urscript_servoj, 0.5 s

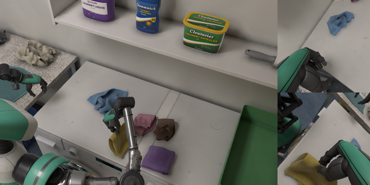R joints 87 69 -53 108 109 -97 -49, 451 -271 959, 1 -24 -97, -1 97 -24, 1, tips 15 34 124, 22 49 125, 7 51 126, -12 47 122, -27 49 109. L joints 94 78 -64 125 88 -67 16, 485 213 966, 3 -2 -100, -84 54 -4, 38, tips 15 -20 124, 21 -73 125, 4 -73 125, -13 -74 122, -27 -76 109. Torso joints 160. Base. Camera -224 -719 2066, 62 30 -72, 44 -90 0
servoj([1.5200, 1.2021, -0.9280, 1.8770, 1.9061, -1.6962, -0.8546]) # right
rq_move(251) # right
set_thumb([0.015, 0.034, 0.124]) # right
set_index([0.022, 0.049, 0.125]) # right
set_middle([0.007, 0.051, 0.126]) # right
set_ring([-0.012, 0.047, 0.122]) # right
set_little([-0.027, 0.049, 0.109]) # right
servoj([1.6448, 1.3596, -1.1107, 2.1868, 1.5354, -1.1721, 0.2869]) # left
rq_move(155) # left
set_thumb([0.015, -0.020, 0.124]) # left
set_index([0.021, -0.073, 0.125]) # left
set_middle([0.004, -0.073, 0.125]) # left
set_ring([-0.013, -0.074, 0.122]) # left
set_little([-0.027, -0.076, 0.109]) # left
set_torso([0.160])
set_base([0.000, 0.000, 0.0000])

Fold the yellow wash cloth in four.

servoj([1.5117, 1.1942, -0.9321, 1.8870, 1.8964, -1.6806, -0.8437]) # right
rq_move(255) # right
set_thumb([0.020, 0.072, 0.105]) # right
set_index([0.018, 0.027, 0.114]) # right
set_middle([0.005, 0.038, 0.119]) # right
rq_move(154) # left
set_index([0.021, -0.074, 0.125]) # left
set_ring([-0.013, -0.073, 0.122]) # left
set_base([0.000, 0.000, -0.0001])
